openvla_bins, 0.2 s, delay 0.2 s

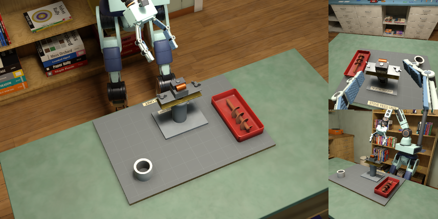R -8 -202 1581, 49 87 5, -71 43 -56, 104. Base. Camera 1388, -3 -64 -77

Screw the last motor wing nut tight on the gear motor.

128 128 128 128 128 128 192 128 128 128
